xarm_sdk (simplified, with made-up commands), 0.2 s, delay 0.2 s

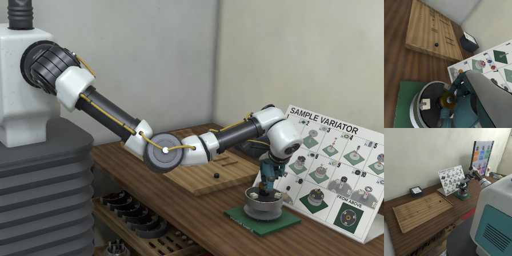R 526 -437 98, 2 3 -100, 54 84 3, 18, tips 18 23 107, 17 69 108, 7 43 74, -10 40 66, -21 39 59. Base. Camera -520 -1461 761, 57 76 -32, 81 -59 4
arm.set_servo_cartesian([525.6, -436.6, 97.8, 178.1, 0.1, 147.3])
arm.set_gripper_position(157)
arm.move_thumb(17.7, 23.4, 106.7)
arm.move_index(16.9, 69.1, 107.8)
arm.move_middle(6.5, 43.1, 74.3)
arm.move_ring(-9.6, 40.2, 65.5)
arm.move_little(-21.4, 39.4, 59.3)
base.move(0.0, 0.0, 0.0)

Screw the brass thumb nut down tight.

arm.set_servo_cartesian([525.4, -436.7, 97.5, 178.3, 0.0, 139.6])
arm.set_gripper_position(11)
arm.move_thumb(17.4, 32.2, 103.8)
arm.move_index(18.5, 58.9, 104.1)
arm.move_middle(6.6, 43.2, 70.2)
arm.move_ring(-9.6, 40.2, 61.7)
arm.move_little(-20.4, 39.4, 55.9)
